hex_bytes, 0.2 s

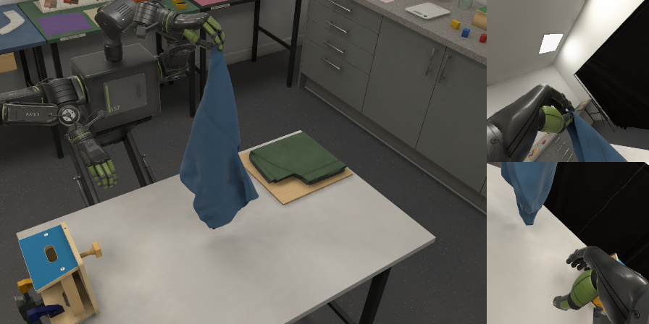R -392 1112 1311, 13 98 -13, 69 -18 -70, 73, tips 15 3 125, 21 91 125, 4 90 125, -13 91 122, -27 90 109. L -43 657 1344, 71 66 -23, -63 75 21, 0, tips 17 -48 121, 23 -59 126, 4 -54 124, -12 -52 122, -27 -53 109. Base. Camera 1315, 3 62 79, 100 -5 0

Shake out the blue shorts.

7FA7FE8008008008003F18008008008008008008008008008008008008008008008108248168117A87C1FFF800800800800800800800800800800800800800800800800800800
